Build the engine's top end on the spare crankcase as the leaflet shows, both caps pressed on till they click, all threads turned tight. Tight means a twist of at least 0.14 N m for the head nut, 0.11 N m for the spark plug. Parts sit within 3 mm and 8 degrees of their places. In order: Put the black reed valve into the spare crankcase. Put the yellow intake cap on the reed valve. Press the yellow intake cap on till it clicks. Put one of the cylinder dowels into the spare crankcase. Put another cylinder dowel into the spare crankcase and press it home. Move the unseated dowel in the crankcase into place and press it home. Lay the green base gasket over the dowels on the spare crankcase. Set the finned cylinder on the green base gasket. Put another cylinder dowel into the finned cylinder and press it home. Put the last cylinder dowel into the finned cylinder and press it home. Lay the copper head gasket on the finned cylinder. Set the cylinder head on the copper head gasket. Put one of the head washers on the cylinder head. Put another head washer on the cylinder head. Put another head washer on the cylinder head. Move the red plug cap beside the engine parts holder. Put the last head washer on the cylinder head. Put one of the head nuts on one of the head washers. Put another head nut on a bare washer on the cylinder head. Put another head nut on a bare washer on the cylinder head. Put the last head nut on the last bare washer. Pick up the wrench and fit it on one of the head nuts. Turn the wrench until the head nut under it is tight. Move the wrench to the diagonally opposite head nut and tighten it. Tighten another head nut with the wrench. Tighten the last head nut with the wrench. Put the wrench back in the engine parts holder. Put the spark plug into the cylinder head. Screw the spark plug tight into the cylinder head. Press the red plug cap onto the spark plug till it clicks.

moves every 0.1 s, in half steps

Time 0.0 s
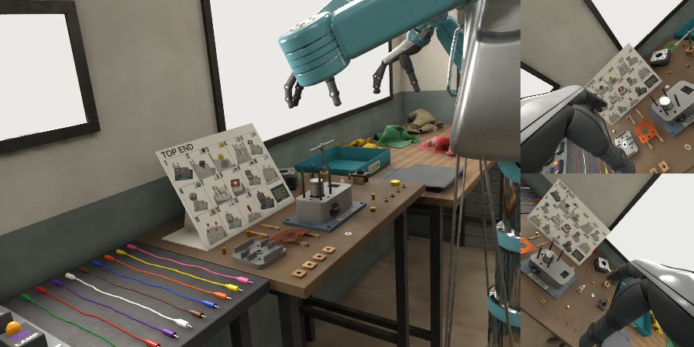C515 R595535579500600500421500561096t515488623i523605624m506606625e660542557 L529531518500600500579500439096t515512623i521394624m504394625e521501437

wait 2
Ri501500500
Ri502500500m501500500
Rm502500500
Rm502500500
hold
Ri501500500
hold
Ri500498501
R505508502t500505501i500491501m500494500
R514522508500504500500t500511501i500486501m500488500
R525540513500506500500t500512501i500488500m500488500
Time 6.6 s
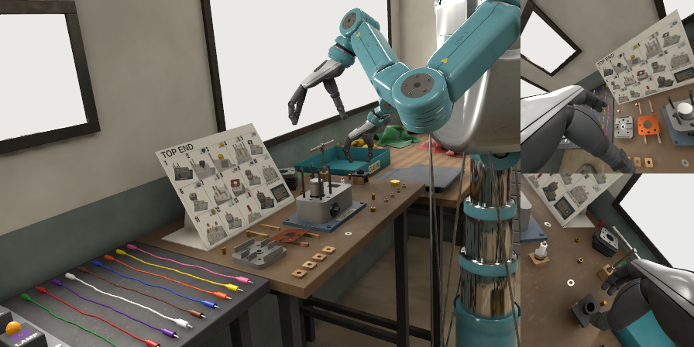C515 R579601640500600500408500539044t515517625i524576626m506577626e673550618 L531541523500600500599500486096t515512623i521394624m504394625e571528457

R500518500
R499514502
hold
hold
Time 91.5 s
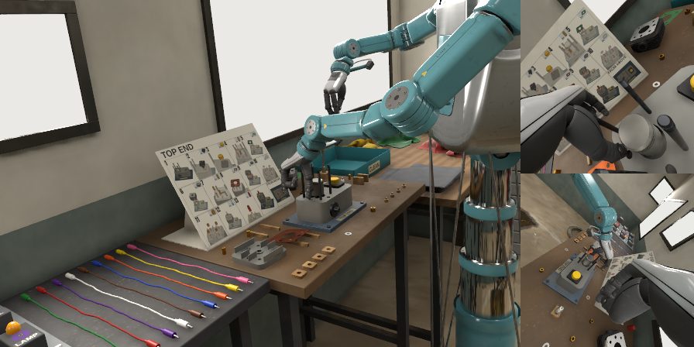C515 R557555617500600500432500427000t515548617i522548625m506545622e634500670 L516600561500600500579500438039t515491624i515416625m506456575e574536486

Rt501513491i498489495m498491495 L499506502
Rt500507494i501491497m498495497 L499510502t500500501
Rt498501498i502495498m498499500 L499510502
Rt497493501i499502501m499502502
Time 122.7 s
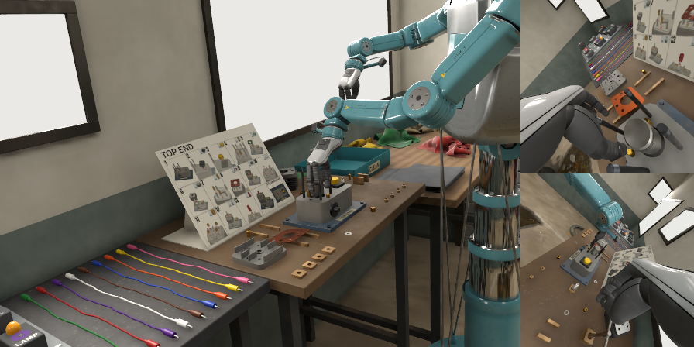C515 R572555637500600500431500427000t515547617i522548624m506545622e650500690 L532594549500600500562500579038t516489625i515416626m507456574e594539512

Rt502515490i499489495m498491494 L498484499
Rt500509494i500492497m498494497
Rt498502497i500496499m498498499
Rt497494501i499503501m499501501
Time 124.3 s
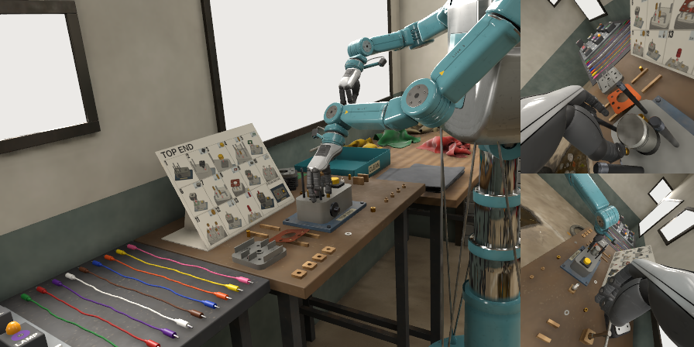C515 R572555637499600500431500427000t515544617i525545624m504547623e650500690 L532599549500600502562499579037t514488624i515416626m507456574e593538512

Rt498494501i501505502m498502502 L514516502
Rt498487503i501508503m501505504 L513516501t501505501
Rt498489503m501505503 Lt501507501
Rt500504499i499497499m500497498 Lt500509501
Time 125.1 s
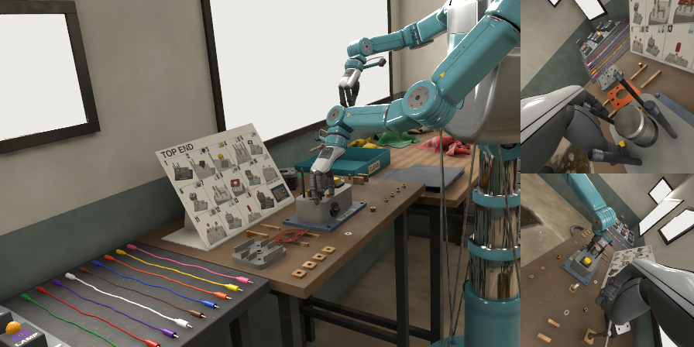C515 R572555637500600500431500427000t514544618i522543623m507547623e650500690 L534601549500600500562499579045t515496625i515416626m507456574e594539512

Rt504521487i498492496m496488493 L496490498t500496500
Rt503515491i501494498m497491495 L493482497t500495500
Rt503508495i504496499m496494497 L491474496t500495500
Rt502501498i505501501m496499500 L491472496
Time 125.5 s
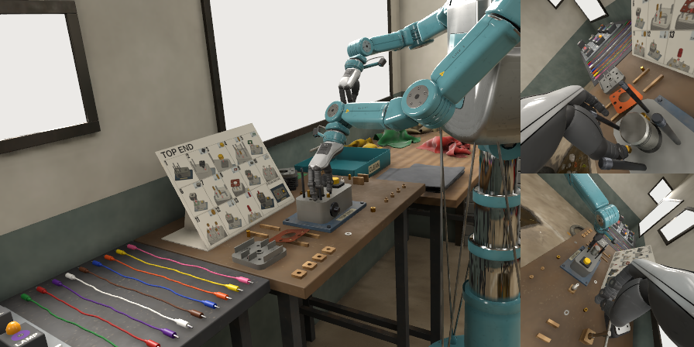C515 R572555637500600500431500427000t513543617i524544623m506548624e650500690 L533597549500600500562500579041t515492625i515416626m507456574e593539512

Rt500494501i502507502m497502502 L493472497
Rt500488503i503510503m500505503 L495474498
Rm501504502 L496484498
Rt501504499i500501500m500497498
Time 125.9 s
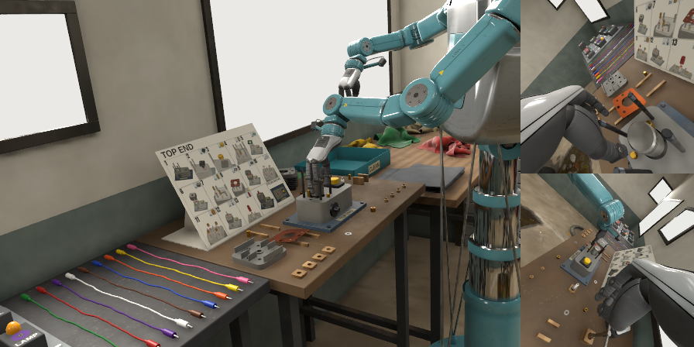C515 R572555637500600500431500427003t513533620i525549625m505552627e650500690 L532592548500600500562500579040t515491625i515416626m507456574e592538511

Rt504528488i496488494m499485490
Rt508543475i493480488m498477483
Rt507536477i494485490m497482486 Lt500502500
Rt505528483i496491494m495485490 L500488500t500496500i500505500
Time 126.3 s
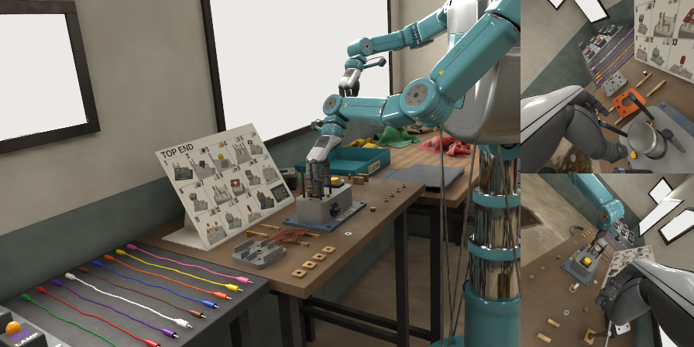C515 R572555637500600500431500427000t513545618i522543622m507548624e650500690 L532592548500600500562500579040t515492625i515416626m507456574e592538511

Rt504521487i498492496m496488493 L500468500t500490500i500511500
Rt503514492i501495498m498490495 L502444501i500511500
Rt503507495i504497499m496494497 L504428502t500490500i500512500e481484487
Rt502500498i505501500m496498499 L505430502500506500500t500490500i500512500
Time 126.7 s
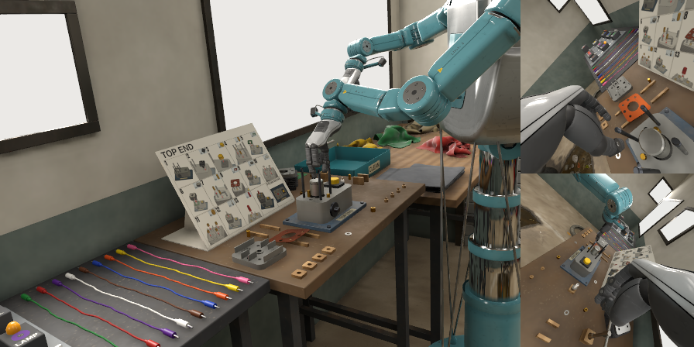C515 R572555637500600500431500427000t513544617i524544623m506549625e650500690 L532582549500600500562500579024t515482625i515428626m507456574e590536509

Rt500493501i502507503m498501501 L510448507502514501500t500490500i500507500
Rt500488503i502509503m501504502 L512470507505522502500t500499499i500504499
Rt500490504i501505502m501503502 L510482507508530501500t501485496i502517495m500500499
Rt502514496i496491496m500492495 L509488504508536501500t500497500i500502500m499500500
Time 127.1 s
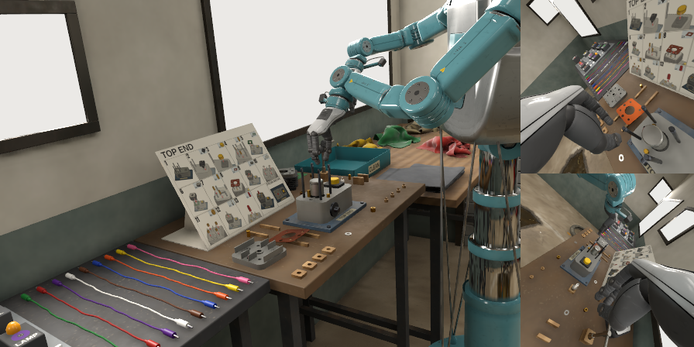C515 R572555637500600500431500427002t513534620i525550626m505552626e650500690 L534574550499600505575498566004t516469623i516443624m507456574e589536503

Rt506536483i494482491m498481487 L509490504507536503500t500498501
Rt508542474i493479487m498478483 L508490506507536503500t500495499i500503499
Rt506532480i496484490m498483488 L510490507508536501500t499500500i500497500
Rt504526484i498485492m497487491 L510492507508534501500t500501500
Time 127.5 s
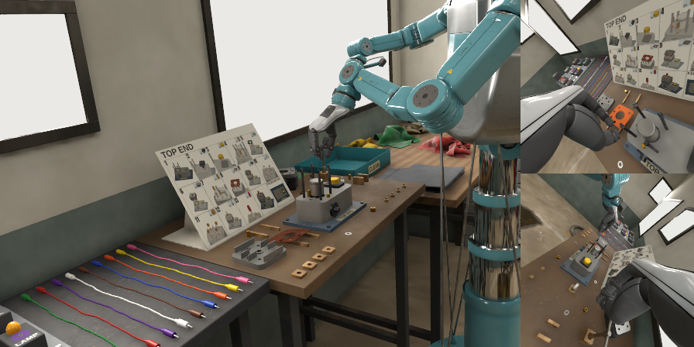C515 R572555637500600500431500427000t514544618i521546624m506547623e650500690 L536571552499599510590496544003t515467623i516441624m506456574e590537494

Rt503519488i499489495m497490494 L508494506508532501500
Rt501512492i501493497m497494496 L508494506506528501500i499497501e500496465
Rt500505496i504496499m496497499 L507494505505524502500
Rt500499499i507501500m498501501 L508494506505524502500
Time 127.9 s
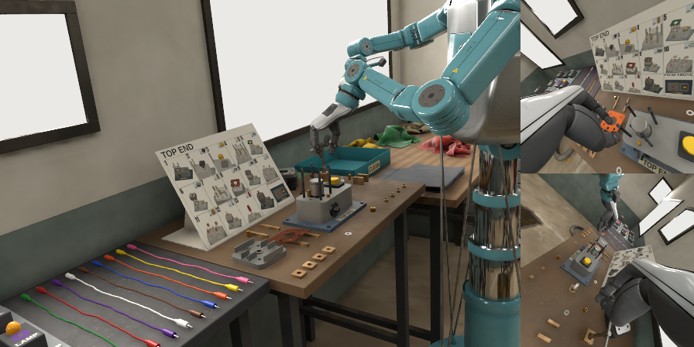C515 R572555637500600500431500427000t514544617i524547624m503546623e650500690 L538570553500599515597496525008t515469624i515437625m506456574e591537487

Rt499490503i503506502m502505504 L510494507508530501500
Rt499488503i502507502m502506503 L511492505508536501500
Ri501504502 L512492507509536504500
Rt502516494i496490496m500492494 L512492507509536504500
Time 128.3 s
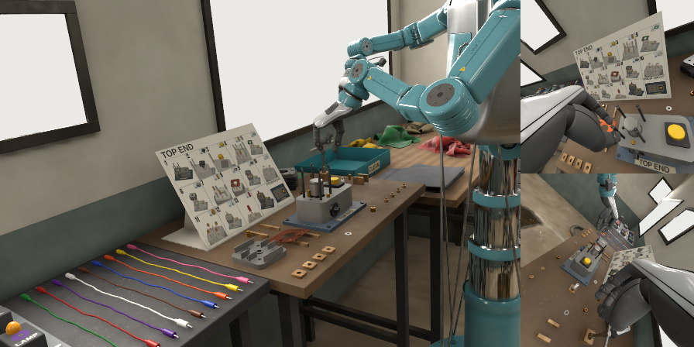C515 R572555637500600500431500427004t513533620i526553626m505552626e650500690 L541569555502598520600498500008t515469624i515437626m506456574e592536479

Rt506536482i493479490m498481487 L511492509508536501500
Rt508542475i492477486m498478484 L509492509508536501500
Rt505530481i495483490m498483488 L510492507508536501500
Rt504524485i497486492m497486492 L512492507509536500500e496480470
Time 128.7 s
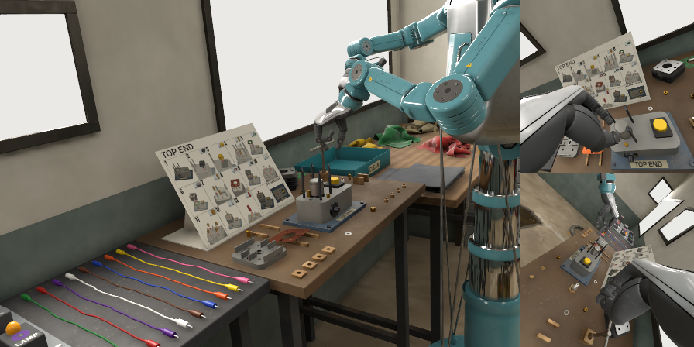C515 R572555637500600500431500427000t515545618i522546624m506547623e650500690 L543567557507597524596499474008t515469624i515437626m506456574e593534473

Rt502518489i498490495m497490494 L511492509506536496500
Rt501511493i500494498m497493497 L509494509505536493500
Rt499505496i502497499m496497499 L509492509506536492500
Rt498497499i502501500m498500501 L509492509508536492500
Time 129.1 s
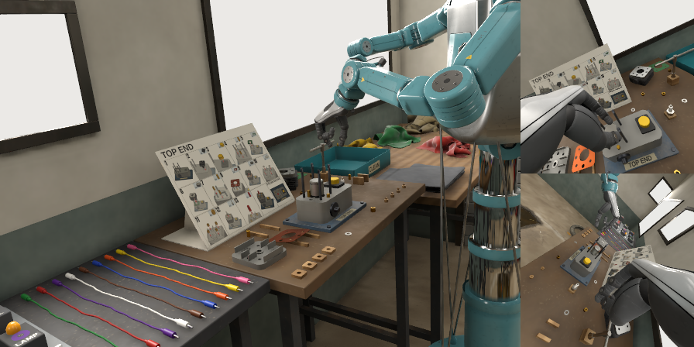C515 R572555637500600500431500427000t514546616i524547624m503546623e650500690 L545566558517595525588497452008t515469624i515437626m506456574e591530469

Rt498488503i501506502m502505503 L509492510507536494500
Rt498487504i501507503m502506504 L509494509505536493500
Ri501503502m501505503 L509492509505538493500
Rt502515495i497489496m500492495 L510492511505538493500
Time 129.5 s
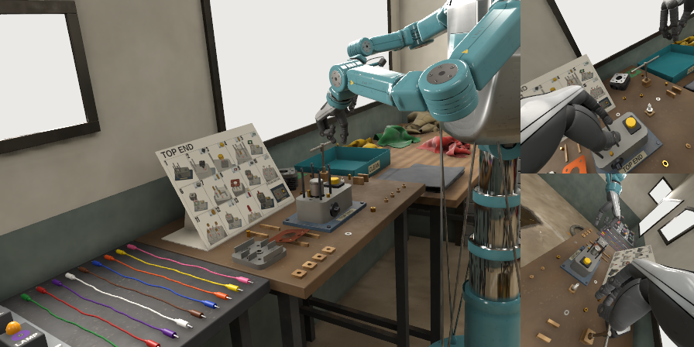C515 R572555637500600500431500427003t513533620i526552626m505551626e650500690 L548563560529593523569496428008t515469624i515437626m506456574e588527469

Rt506536481i493479489m498481486 L510492511505536493500
Rt508542474i492477486m498478483 L510492511506536492500
Rt505531481i495485491m498483488 L510492511506536492500
Rt503524485i497487493m497487491 L510492511505536493500
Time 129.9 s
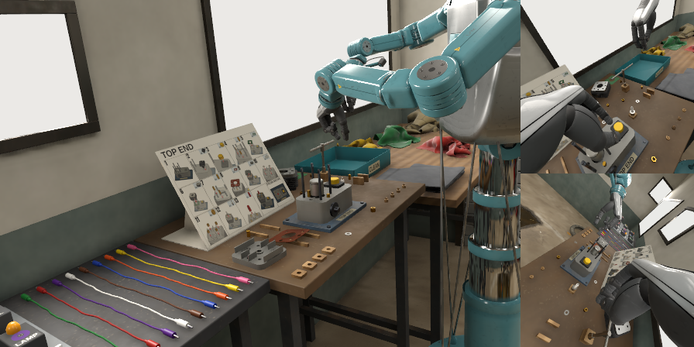C515 R572555637500600500431500427000t515545618i522546624m506546623e650500690 L551562563539590518548496412008t515469624i515437626m506456574e584525474

Rt502518489i498491496m497490494 L510492511507536494500
Rt500511493i500494498m497493497 L510494511507536494500
Rt499505496i501497499m497497499 L510494511505536493500
Rt498497500i500502501m498500501 L509492510505534493500
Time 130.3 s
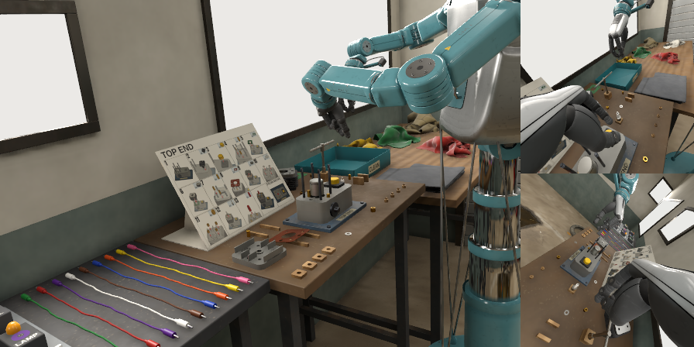C515 R572555637500600500431500427000t514545616i525546624m503546623e650500690 L553560565547588510523499403008t515469624i515437626m506456574e581524481

Rt498488503i501506502m502505503 L509492509504530495500
Rt497487503i502506502m501506503 L507496505503520497500
Rt497489503i501504501
Rt500506499i499496499m500496498
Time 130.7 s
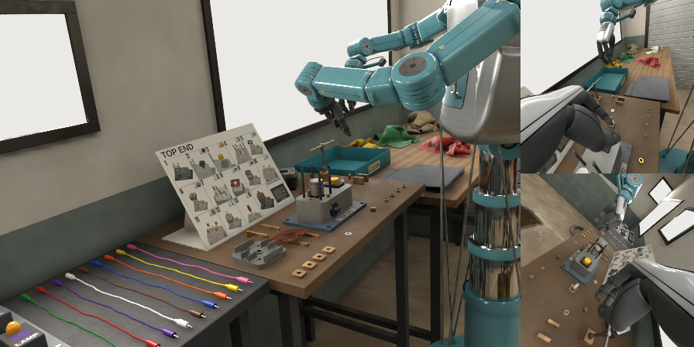C515 R572555637500600500431500427003t512533620i526552626m504551626e650500690 L554559565550587506512500401008t515469624i515437626m506456574e579522486

Rt504528488i495485493m499485491
Rt508543475i492477487m498478484
B501500500
Rt505528482i496490494m495484488 B510503500
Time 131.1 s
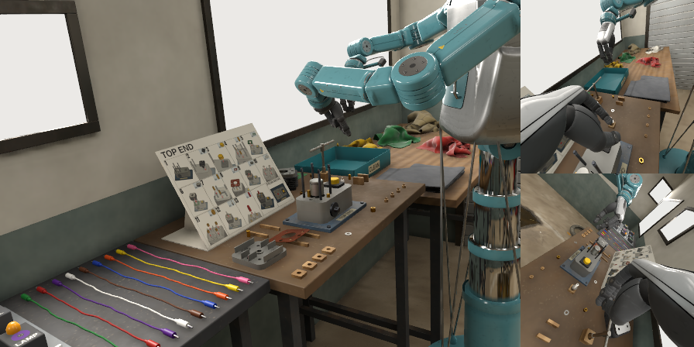C515 R572555637500600500431500427000t513545618i521541621m507549624e650500690 L554559565550587506512500401008t515469624i515437626m506456574e579522486

Rt505521487i499493497m496486491 B524507500
Rt505514491i501496498m497489493 B539510500
Rt504507495i503498500m496493496 B549513501
Rt504500499i505503502m496497499 L493502501 B552514501
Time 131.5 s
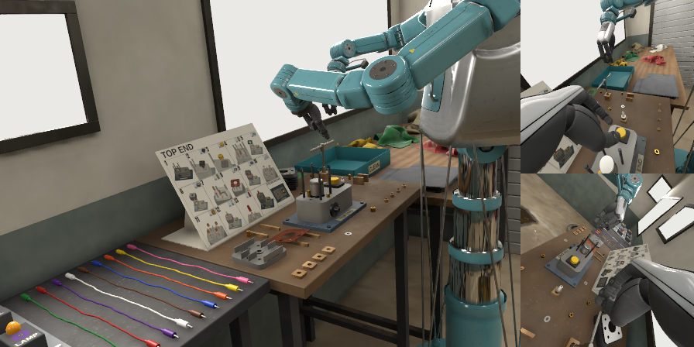C515 R553555634500600500432500427000t512545617i523542623m505550625e634500688 L535560563550587506512500401008t515469624i515437626m506456574e564522484

Rt501493502i503507503m497500501 B549513501
Rt501487503i503509503m501503502 B541511500
Ri502507502m501503502 B528508500
Rt501504499i499499500m500496498 B512503500
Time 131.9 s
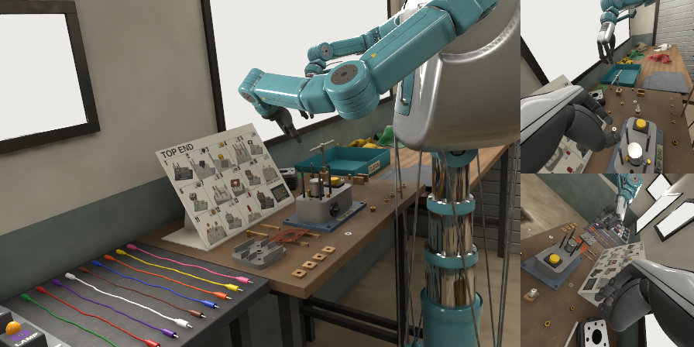C515 R536555632500600500432500427002t513533619i525548625m505552627e615500686 L518560561550586506512500401008t515469624i515437626m506456574e545522482

Rt504527489i496488495m499485491
Rt508542476i493480488m498477483
Rt506534479i493484490m497482486
Rt504527484i496490494m496486490
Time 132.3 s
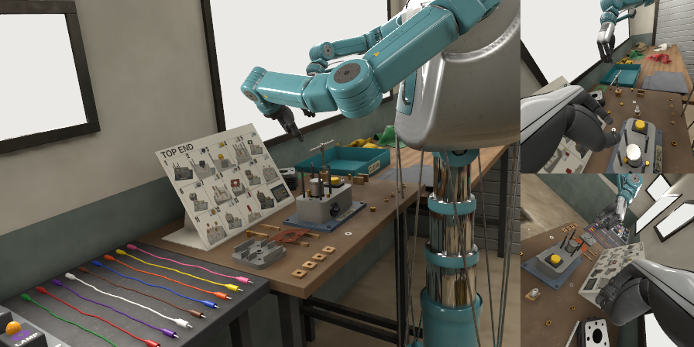C515 R538555633499600500432500427000t514544618i522545623m507547623e615500686 L520559561549587506512500401008t515469624i515437626m506456574e545522482

Rt503520488i498491495m497489493
Rt502514492i501493497m497493496
Rt502507496i505495499m497496499
Rt502500499i506499501m499500501
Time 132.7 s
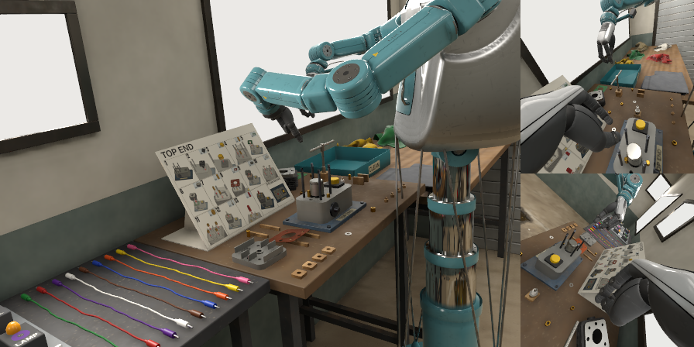C515 R538555633500600500432500427000t514545617i524546624m502547624e615500686 L520559561549587506512500401008t515469624i515437626m506456574e545522482

Rt500490502i502505502m502504503
Rt499487503i502506502m502505503
R500504500 L500504500e503508503
R500516500t502511497i498494498m500493496e501526498 L500516500e507532510
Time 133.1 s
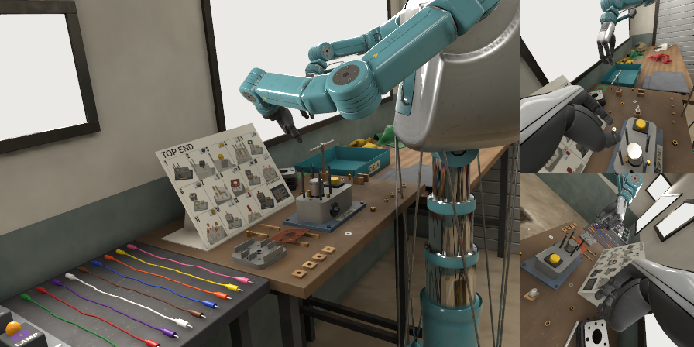C515 R537555633499600500432500427003t513533620i526552626m505551627e615500686 L520560561549587507512500401008t515469624i515437626m506456574e545523482

R500534500t505533485i494483492m499483488e503548497 L500534500e510558513
R500548500t508543474i491477486m498477482e503562497 L500550500e511570514
R500552500t506533479i496481488m498483487e502560496 L500552500e511568514
R500548500t504527484i500483491m497487491e501554498 L502548501e508562512
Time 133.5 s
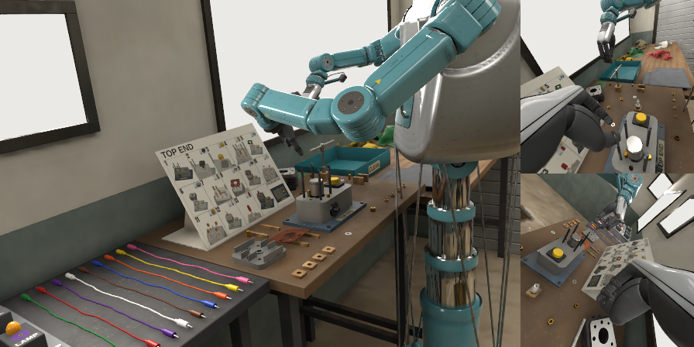C515 R537565633500600500432500427000t515545618i522547624m506546623e615511685 L520570561550587506512500401008t515469624i515437626m506456574e547536485

R500540500t502519488i499488494m497490494e500550500 L500540500e505558509
R500526500t501513492i500492497m498493496e500544500 L500526500e501550507
Rt500506495i503495499m497497499e503526499 Le501528507
Rt500500498i506499500m498500501
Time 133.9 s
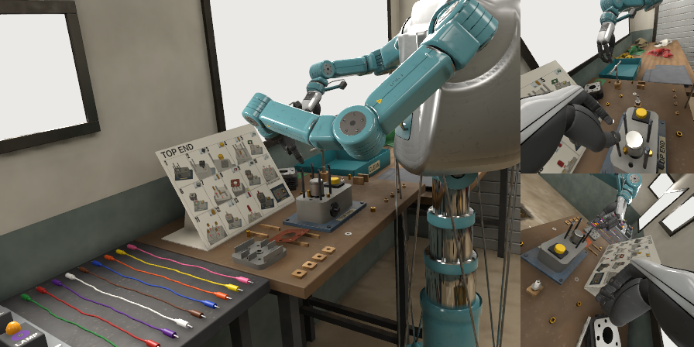C515 R537570633499600500432500427000t515544616i524548625m503545623e616520685 L520574561550587506512500401008t515469624i515437626m506456574e548546487

Rt499490502i502504501m501505503 L500498500
Rt498487504i502506502m501506504
R500502500t498490503m501505503
Rt501509497i499497499m500495497
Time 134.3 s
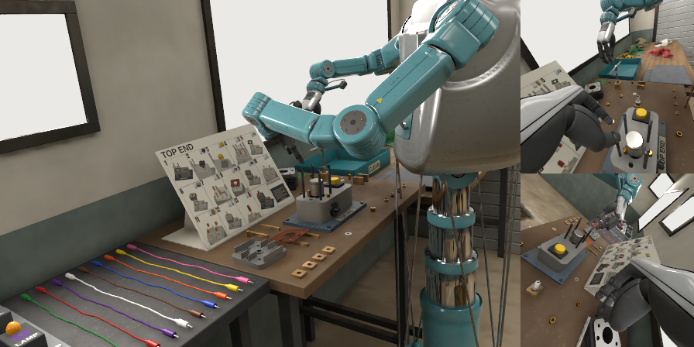C515 R537570633500600500432500427004t513533620i526552626m505551626e616520685 L520574561550587506512500401008t515469624i515437626m506456574e548546487

Rt505532485i494484492m499484488 L500510500
Rt508544474i492476486m498478483 L500524500
Rt506533479i494482489m498482487 L500542500
Rt504526484i497486492m497486491 L498554499
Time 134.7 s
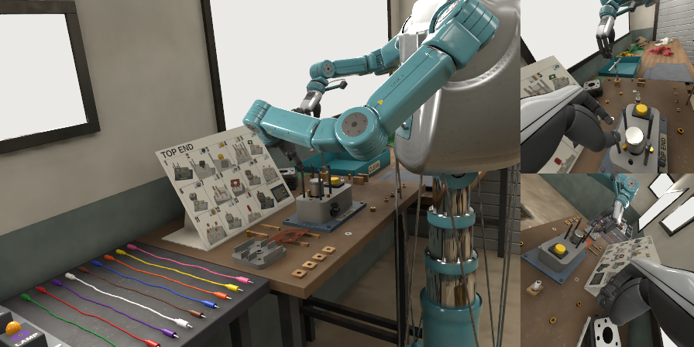C515 R537570633500600500432500427000t515545617i522546624m506546623e616520685 L520580561550587506512500401008t515469624i515437626m506456574e549547488

Rt502519488i498489495m497489494 L501560498
Rt501513492i500493497m498492496 L501558498
Rt500507495i504494499m497496498 L498546499
Rt500502498i506501501m497501501 L498534499
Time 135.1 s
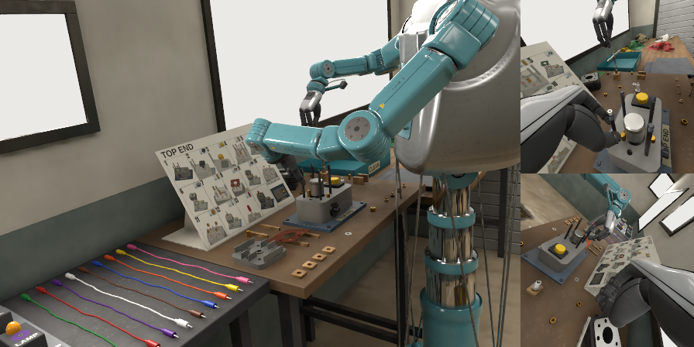C515 R537570633500600500432500427000t515543617i524547624m505546623e616520685 L519591561550586506512500401008t515469624i515437626m506456574e551549489

Rt498493501i502505502m498504503 L500518500
Rt498488503i502507502m500506504
hold
Rt501509497i498495498m500495496
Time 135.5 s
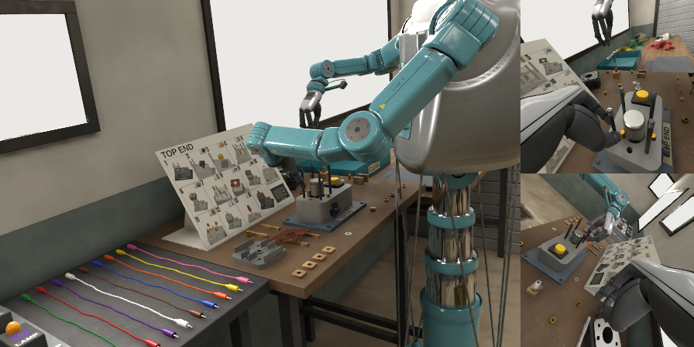C515 R537570633500600500432500427003t513533619i525551626m504551627e616520685 L520593561550587506512500401008t515469624i515437626m506456574e551550490

Rt504531486i494484492m499484489
Rt508543474i492478487m498478483 L502506501
Rt506534478i495484489m498483487 L510518502
Rt505528483i497488492m497486490 L518530504
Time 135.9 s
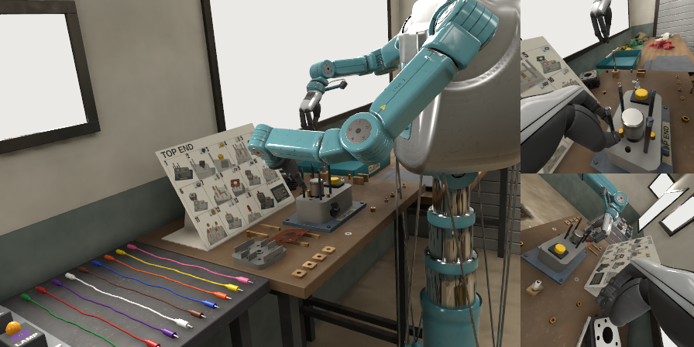C515 R537570633500600500432500427000t514543618i522544623m506546623e616520685 L520594561550587506512500401008t515469624i515437626m506456574e552550490

Rt503521487i498492495m497489493 L518530504
Rt502514492i500495499m498492496 L514524502
Rt500507495i502497500m497496498 L508512501
Rt500500498i504500500m496499500
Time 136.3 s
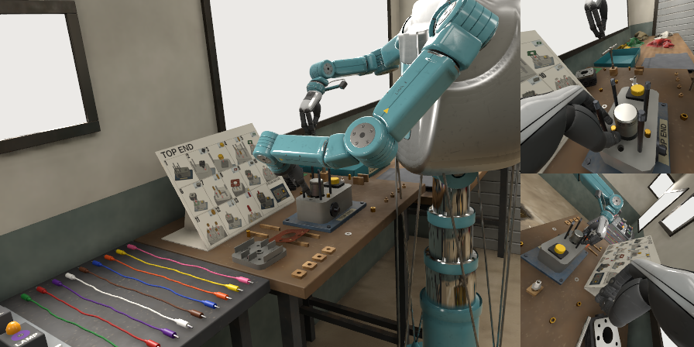C515 R537570633500600500432500427000t514543617i524547625m506547623e616520685 L523599562550587506512500401008t515469624i515437626m506456574e554553490

Rt498493501i502505501m497503502 L500500500
Rt498488503i503508502m500505503 Lt500496500i501505500
Rt499490503m501505503
Rt502509498i500499500m500495498 Lt500496500i501506500
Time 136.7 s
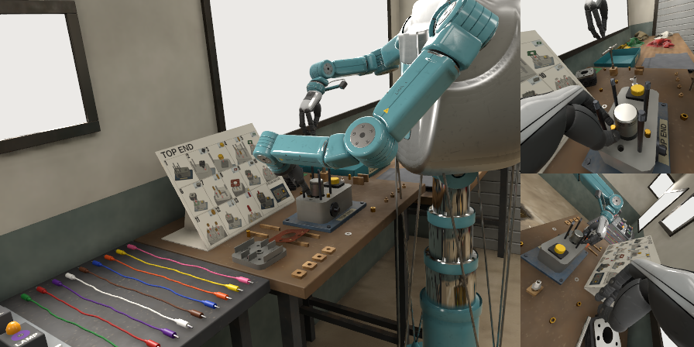C515 R537570633500600500432500427003t512533619i525549625m504552626e616520685 L523599562550587506512500401003t515466624i516441626m506456574e554553490

Rt505531486i495487493m499484489 Lt499496500i500506500
Rt508543474i493479487m498477483 Li500505500
Rt506533479i494484490m498482486 Lt500499500i500502499
Rt503526484i496489494m496486491 Lt501496498i501506497m501500499
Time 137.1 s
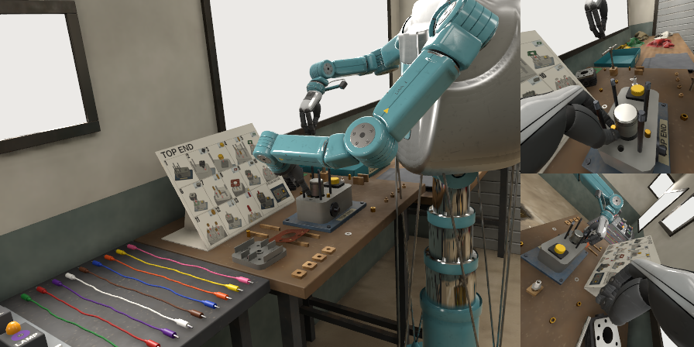C515 R537570633500600500432500427000t515545617i522546623m506546623e616520685 L523599562550587506512500401001t515466625i516444626m506456574e554553490

Rt502520488i498491496m497489493 Lt502491497i502509496m501500497
Rt501513491i500493497m498492495 Lt501489496i502510496
Rt499507495i501497499m497496498 Lm500500497
Rt498499498i500503501m497499500 Lm500500497
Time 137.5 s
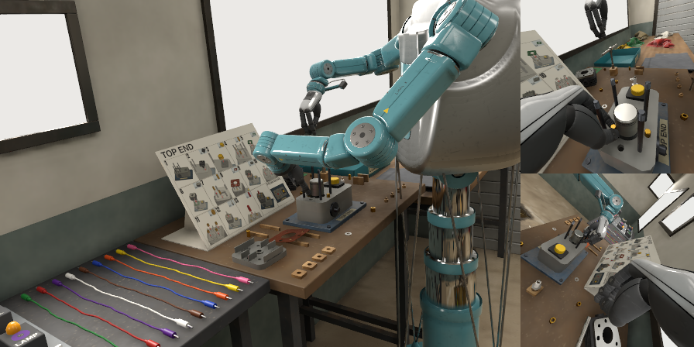C515 R537570633500600500432500427000t515544617i525546624m506547623e616520685 L523599562550587506512500401000t515464624i517445625m507456571e554553490

Rt497493502i501506503m497503503 Lm500500497
Rt497488504i501508503m500506504 Lm500500497
Ri501504502m500505503
Rt501510496i497493497m500494496 Lm500500497
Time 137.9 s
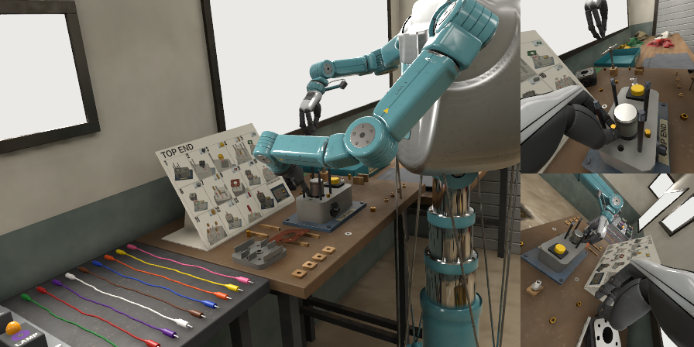C515 R537570633500600500432500427003t512534620i526553626m504551626e616520685 L523599562550587506512500401000t515464624i517445625m507456567e554553490

Rt505533484i493481491m499483488 L500486500
Rt508543474i492476486m498478483 L500464500
Rt506533479i495482490m498482487 L500438500m500500497
Rt504526483i497485491m497485490 L500420500
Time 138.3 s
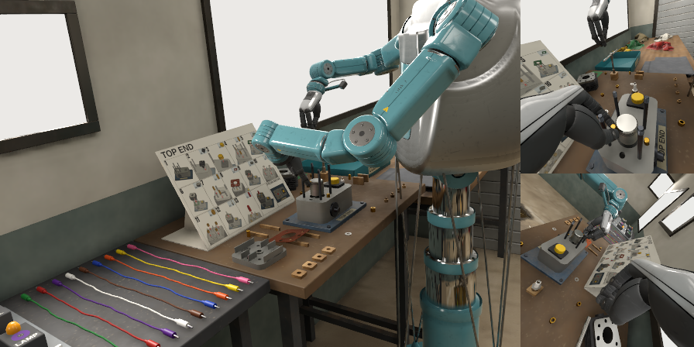C515 R537570633500600500432500427000t515545618i522546624m506547623e616520685 L523590562549587506512500401000t515464624i517445625m507456564e553552488

Rt502520487i498489494m497489493 L499414497
Rt501513492i500492497m498492496 L499420497
Rt500507495i502496499m497496498 L501444494499492497500
Rt498500498i503499500m497500501 L500468489501480498500
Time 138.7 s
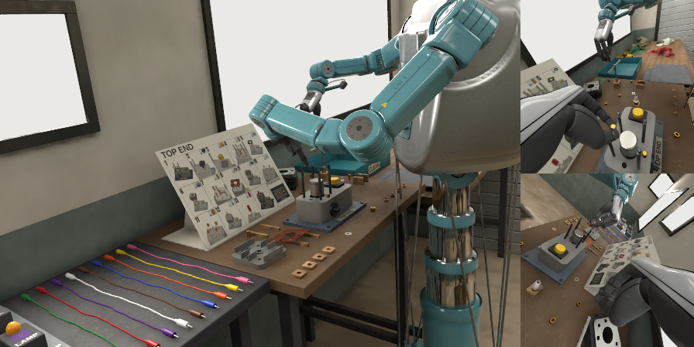C515 R537570633500600500432500427000t515544617i525546624m505547623e616520685 L523576561549587508516500401000t515464624i517445625m507456563e551548485

Rt497493501i501505502m497503503 L503488488500472500500
Rt498488503i502507502m500506504 L503494488500466500500
L501498487500464500500
Rt501508498i498494498m500495497 L501500487501466498500
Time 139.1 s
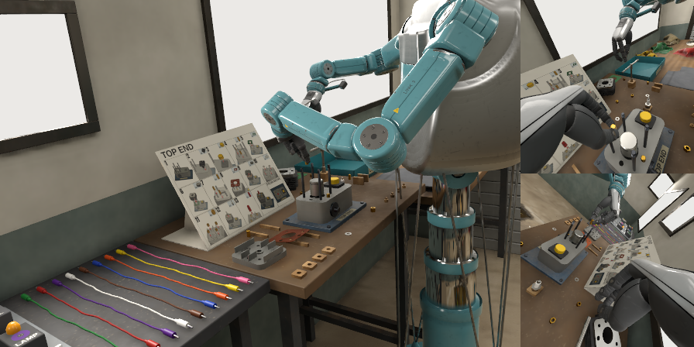C515 R537570633500600500432500427002t513533619i525550625m504552627e616520685 L523575559546587520540500408000t515464624i517445625m507456563e556552477

Rt505531486i495485493m499483489 L502500490501472498500
Rt508543474i493479487m498477482 L501500492500478500500
Rt506534478m498482486 L501500492500476500500
Rt506528483i501485491m496486490 L502502490500470500500
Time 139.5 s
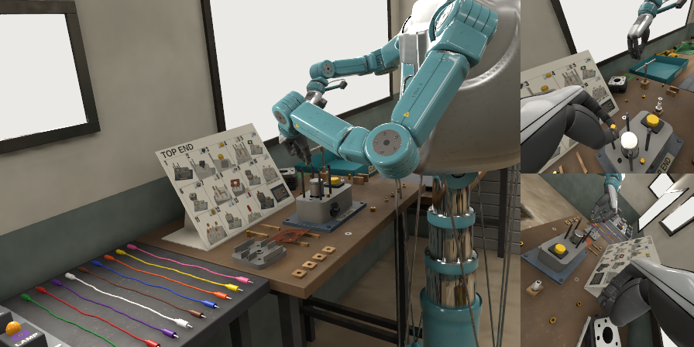C515 R537570633500600500432500427000t513543618i520545623m507547623e616520685 L524574557542586527554500416000t515464624i517445625m507456563e561554472

Rt504521488i500490495m497489493 L503502488500466500500
Rt502514492i501495498m498492495 L503504488500464500500
Rt501507496i503497500m496495498 L503508488500466500500t502490497m500499500
Rt501500499i506500501m497499500 L503512488500470500500
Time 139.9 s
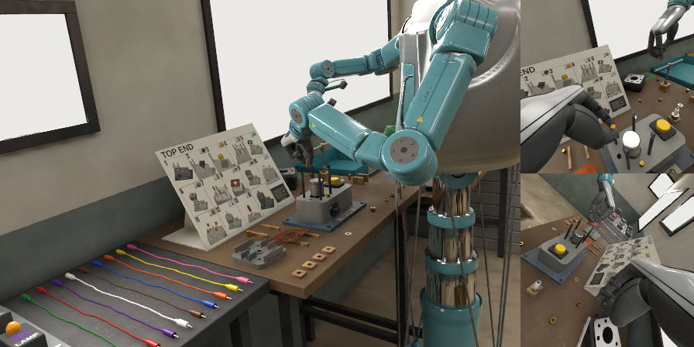C515 R537570633500600500432500427000t513544617i524546624m503548624e616520685 L524576555533586538575500434000t515464624i517445625m507455563e568558468

Rt500492502i502505502m501502502 L501534492500482500500
Rt499488503i502507502m502504502 L500560496
Rt499494502i500503501m501502501 L499578497
Rt503518493i497490496m499490494 L500582500
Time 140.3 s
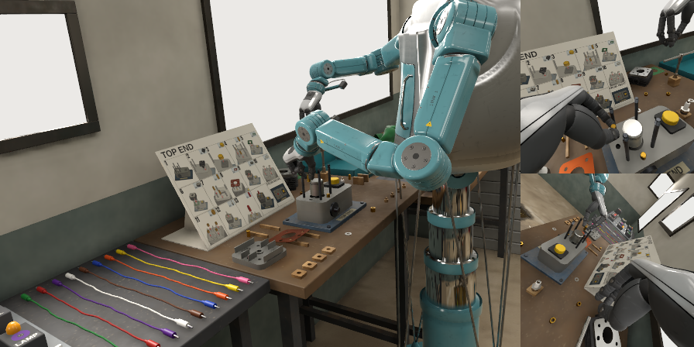C515 R537570633500600500432500427000t512535619i525550626m504550626e616520685 L524588554532586539578500438000t516464624i517445625m507455563e574561466

Rt507538480i493480489m498480486 L500570500
Rt508539476i493479487m500480485 L500552500
Rt505526484i495485491m500486490 L500528500
Rt502516490i497488494m498489493 L500510500
